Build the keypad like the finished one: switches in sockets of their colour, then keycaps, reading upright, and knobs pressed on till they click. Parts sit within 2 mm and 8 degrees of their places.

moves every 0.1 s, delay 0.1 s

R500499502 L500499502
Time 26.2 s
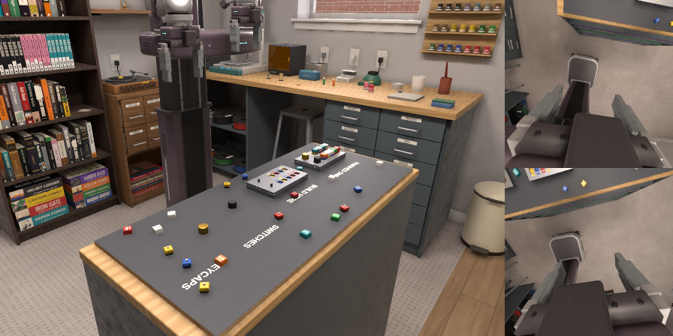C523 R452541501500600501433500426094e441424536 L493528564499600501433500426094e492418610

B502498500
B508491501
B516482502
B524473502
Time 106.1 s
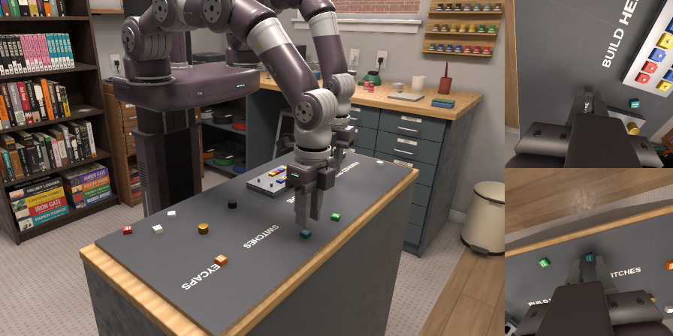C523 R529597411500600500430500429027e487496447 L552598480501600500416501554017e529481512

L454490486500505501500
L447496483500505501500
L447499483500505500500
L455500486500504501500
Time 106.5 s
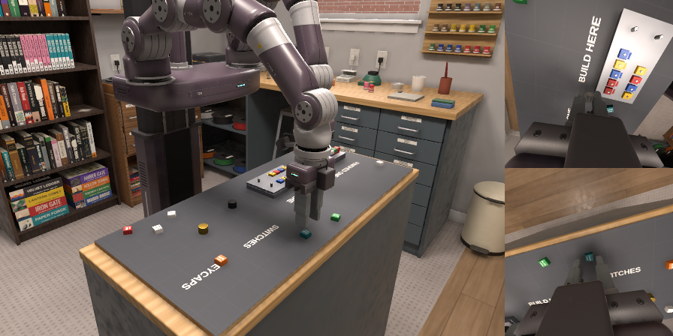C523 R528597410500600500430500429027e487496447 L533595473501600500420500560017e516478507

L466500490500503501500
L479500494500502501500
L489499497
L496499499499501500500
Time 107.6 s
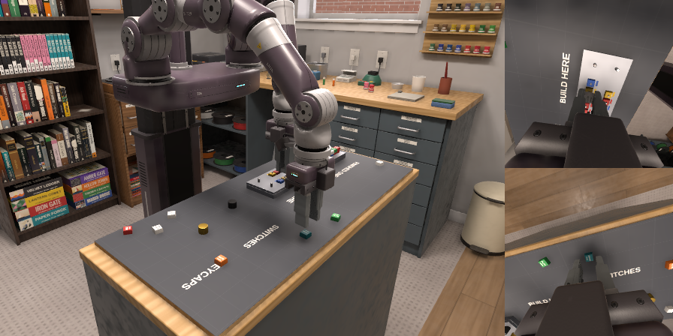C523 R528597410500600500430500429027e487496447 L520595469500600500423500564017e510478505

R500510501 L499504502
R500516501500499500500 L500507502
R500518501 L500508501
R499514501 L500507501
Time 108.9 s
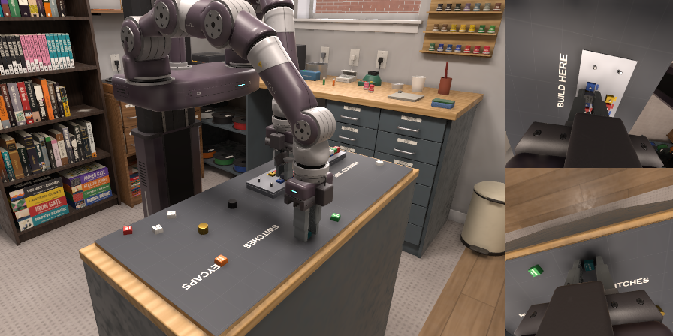C523 R528605411500600500431500428027e488504446 L520599469501600500423501564017e510482503

L500510501500500501500
L500506501
L500503502
L500502502
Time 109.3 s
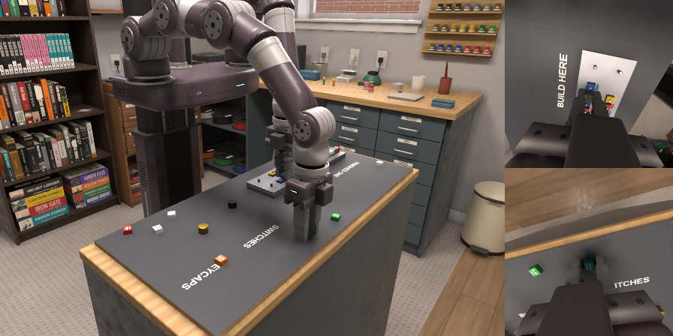C523 R528606411500600500431500428027e488504446 L520599469500600500423500564017e510481504

hold
hold
hold
L500499501
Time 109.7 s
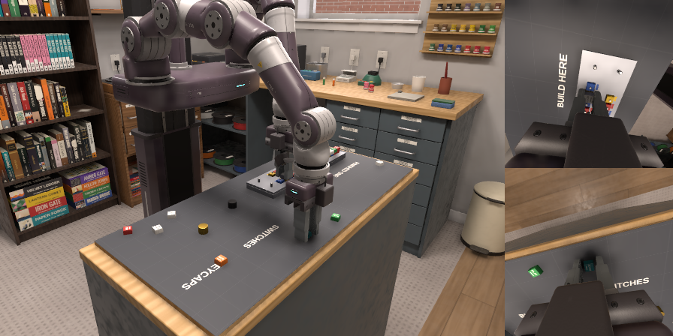C523 R528606410500600500431500428027e488503446 L520599469500600500423500564017e510481504

hold
hold
hold
R499499502500500500473 L500499501500500500510
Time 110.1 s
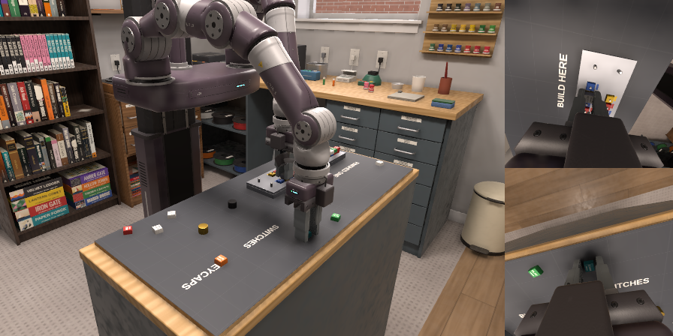C523 R529606410500600500431500428027e488503446 L520599469500600500423500564017e510481504

hold
R500499501
hold
hold
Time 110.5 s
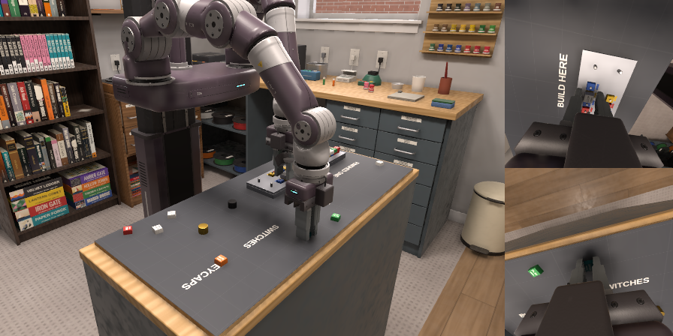C523 R529606410500600500431500428017e488503446 L521599469500600500423500564027e510481504

R499494501
R499487502 L500497502
R499479506500497500500 L501493502
R499474512500493501500 L503490503500498500500
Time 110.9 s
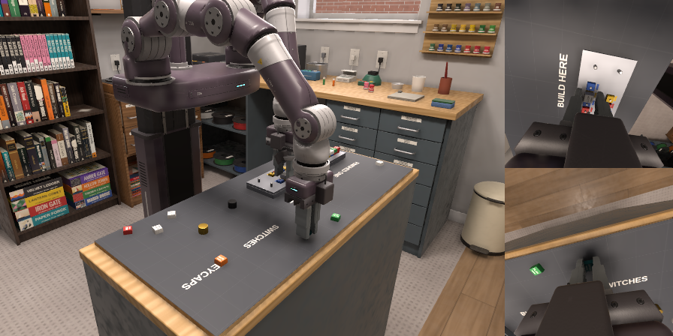C523 R528602411501600500431501428017e488499447 L521599469500600500423500564027e510480504

R498477522500487501500 L511491508500494500500
R496484533500480501500 L523494514500488500500
R495492544500474500500 L537497520500482500500
R495496551500469500500 L549499525500476500500
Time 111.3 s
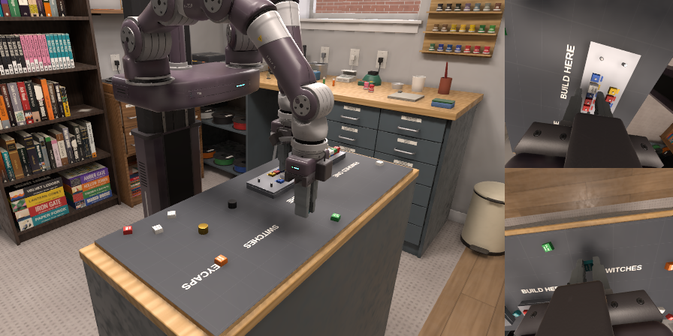C523 R527595420500600500449500414017e488487453 L527596472500600500416500554027e516478508

R494499554500466501500 L556500529500472499500
R494499555500465501500 L560499531500469499500
R494499555501466500500 L561499532500469499500
R494499555501466500500 L562499532500469499500
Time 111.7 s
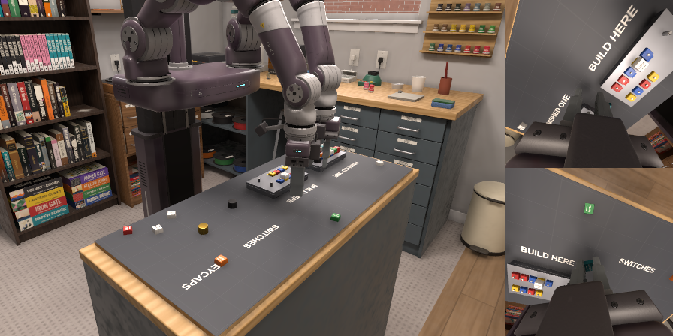C523 R525594442500600499494499400017e489479465 L550596484499600500401499517027e531478516

R493500555500466500500 L561499532500469499500
R493500555500465501500 L562499531500469499500
R494500554501466501500 L559500530500470499500
R494500551501468500500 L557501529501471499500
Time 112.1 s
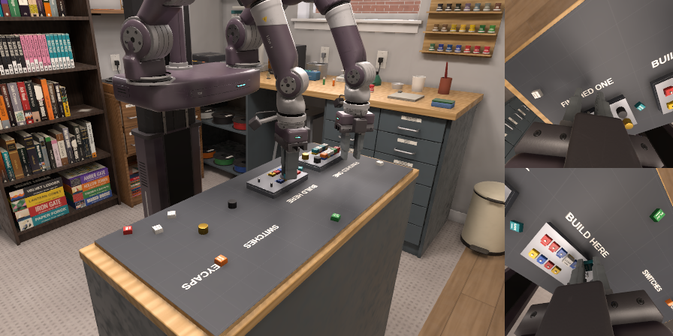C523 R522594464500600499542499409017e490475478 L575596497499600499404499473027e545482526

R494500544501473500500 L549502525501475499500
R495500536501477500500 L540503520500480499500
R497499525501484500500 L527503514500486499500
R497500516500490500500 L517502508500491499500
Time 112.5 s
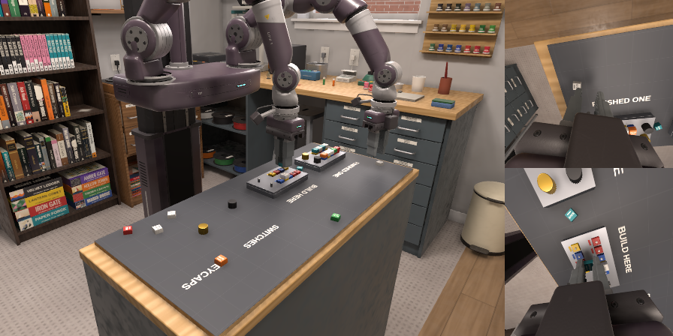C523 R520594481500600500572500431017e491473487 L594597507499600500418499443027e554489532

R498500508500495500500 L507501504500495499500
L502500501
hold
hold
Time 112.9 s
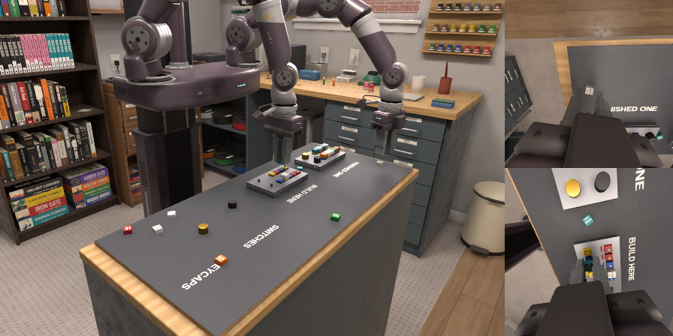C523 R520594484500600500576500435017e491473488 L598598508500600500421499438027e555490533

hold
hold
R498499500
R498499499 L498498499
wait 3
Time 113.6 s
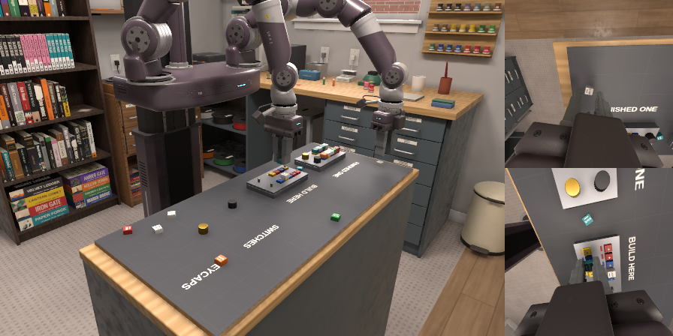C523 R519594484500600500576500435017e491473488 L598598508500600500421500438027e555490533

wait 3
R498501500 L499504499
R498504499 L499510499500499500500
R498507499 L499516499
R499508500 L499518499
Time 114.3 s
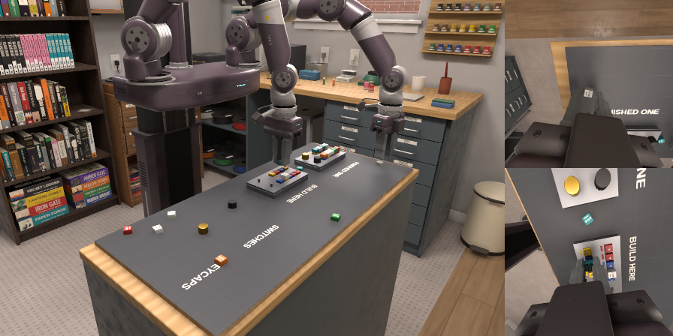C523 R519596484500600500576500435017e492474488 L598602508500600500422500437027e556493532

R499508500 L498515500
R498507500 L499508500
L499502500
hold
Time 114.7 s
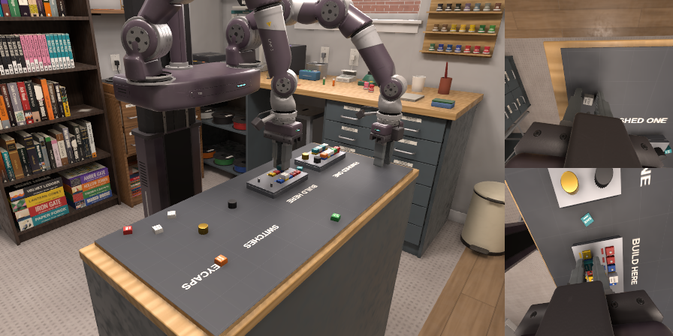C523 R519598484500600500576500435017e493476488 L598607508500600500422500438027e557497532

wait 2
R499504500
R499506500
R499508500
R499510500
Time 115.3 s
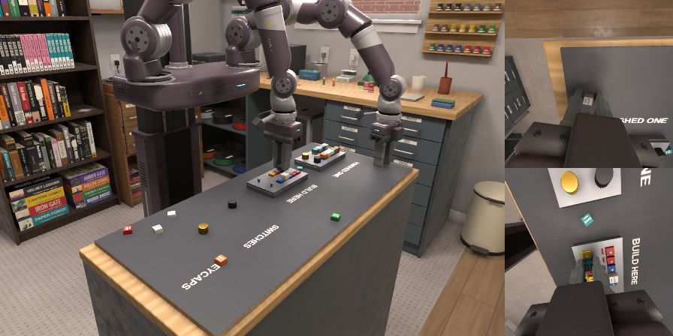C523 R519599484500600500576500435017e493477488 L597606508500600500422500438027e557497532

hold
hold
R499505500
R499501500
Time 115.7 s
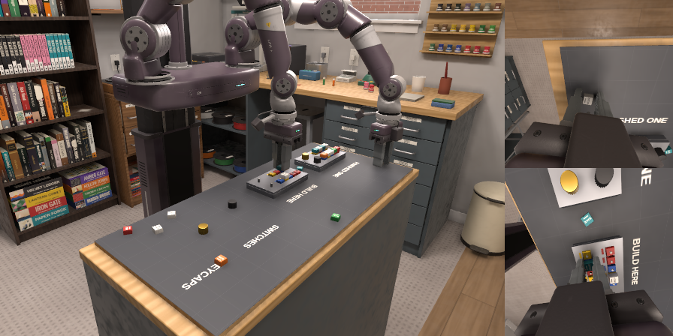C523 R519599484500600500576500435017e493477488 L597607508500600500422500438027e557497531

hold
R499501501
hold
hold
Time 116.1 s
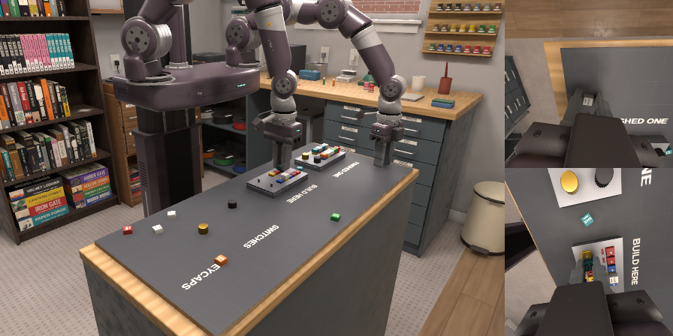C523 R519599484500600500576500435017e493477488 L597607508500600500422500438027e557497532

R499499500
hold
hold
hold
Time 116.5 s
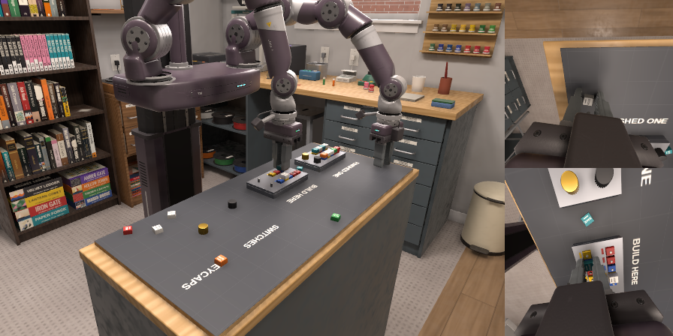C523 R519599484500600500576500435017e493476488 L598607508500600500422500438027e557497532

R499500500500500500510 L499499500500500500473
hold
L499499500
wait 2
R499497500 L498494500
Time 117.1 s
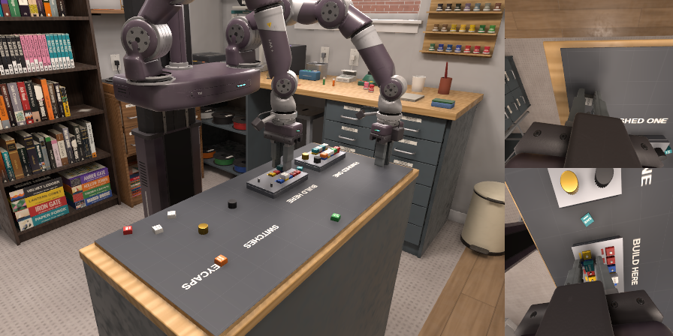C523 R519599484500600500576500435027e493477488 L598607508500600500422499438017e557497532

R498496500 L498487500
R494493496500503499500 L494479498500497499500
R488491491500507500500 L489474495500493500500
R479491481500515500500 L477477491500486500500
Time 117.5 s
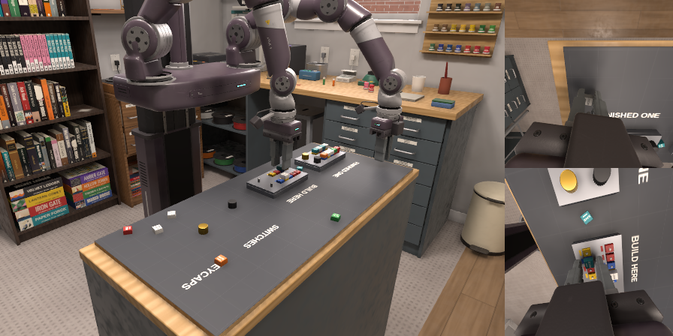C523 R517596482500600500573500432027e491474487 L596599507500600499425500434017e554490532

R468494470500522500500 L466484486500478500500
R458497460500529500500 L456492481500471501500
R451499454500534500500 L450497477500466501500
R448499451500537500500 L447499475500464501500
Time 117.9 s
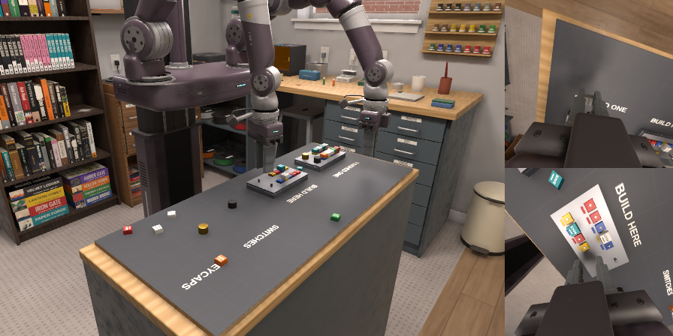C523 R502595467500600500542500409027e483470474 L580595499501600500456500410017e545482526

R447499450500538500500 L446500475499463501500
R447500450499537501500 L445500476499463501500
R447500450499537501500 L445499477499463501500
R446500450499538501500 L445499476499463501500
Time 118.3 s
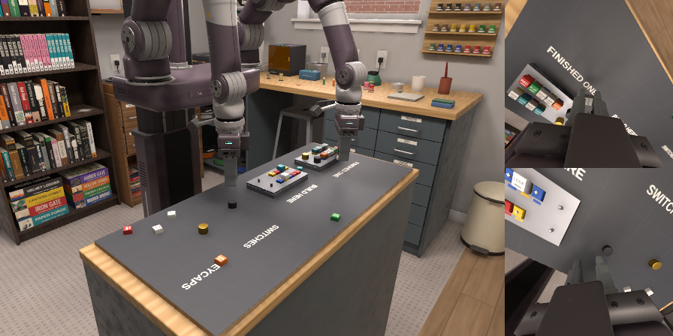C523 R481595446500600501490501401027e470469457 L558595489500600500507500400017e533478518

R446499450499538500500 L446499476499463501500
R448500451499537501500 L448500477499464501500
R450500453500535501500 L450500478499465501500
R456502460500530501500 L456500481499470501500
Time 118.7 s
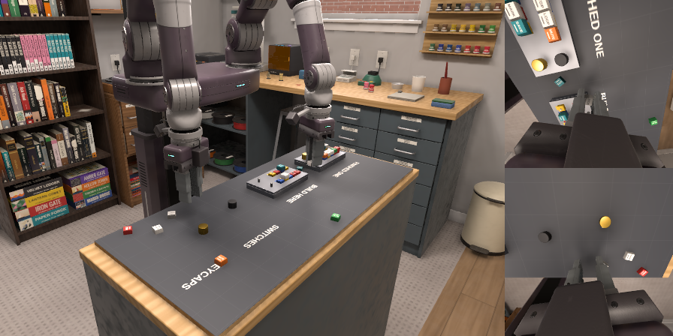C523 R461595426501600501441501419027e452471444 L536595479500600500556500417017e520477511

R465503467499525501500 L464499484499475501500
R476504478499518501500 L475499489499483500500
R485503486499511501500 L485500494500489500500
R492501494499505501500 L493500498500495501500
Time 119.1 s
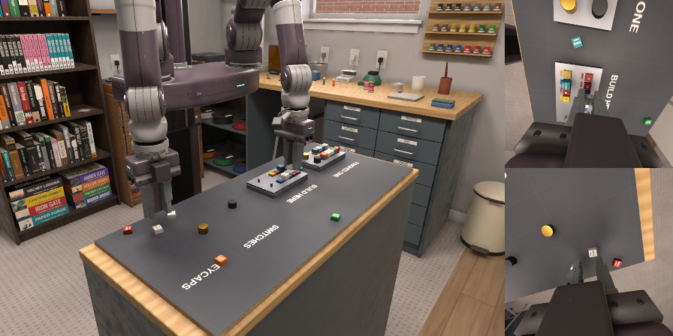C523 R450597415501600501421501438027e444473438 L525595474501600500576500435017e513477508

R497500499499502501500
L500499501499500500500
R500499501
hold
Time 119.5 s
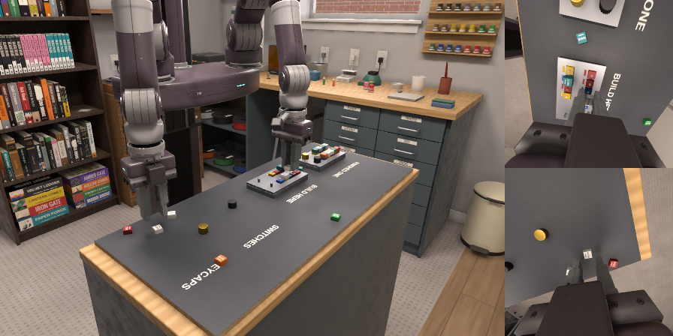C523 R449597415500600500420500440027e444474438 L525595474500600500577500436017e513477508

hold
hold
L501499502
R501498502 L501500503
L501500503
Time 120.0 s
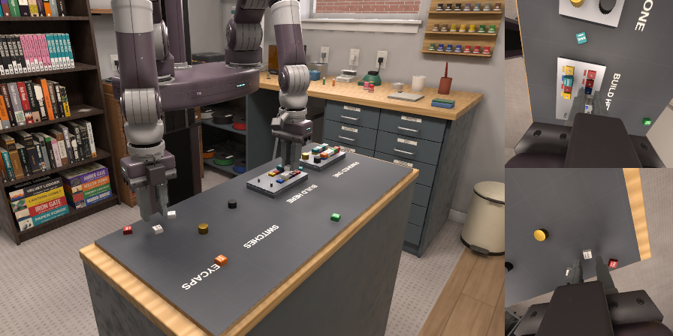C523 R449597415500600500420500440027e444474438 L525595474500600500577500436017e513477508

R501499502
hold
hold
L500499501
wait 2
R500503501 L500501502
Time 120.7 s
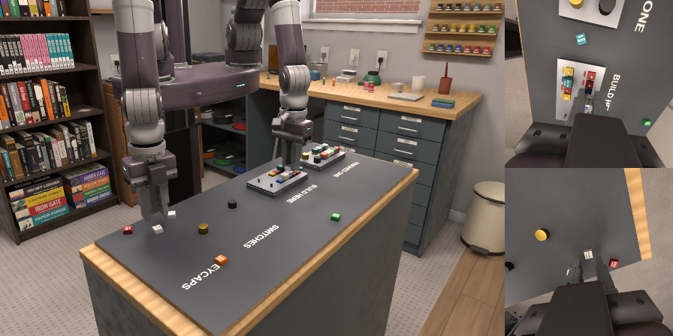C523 R449597415500600500420500440027e444474438 L525595474500600500577500436017e513477508

R500509501 L500503502
R499515501500499500500 L500506502
R499518501 L500508502
R500514501 L500509502
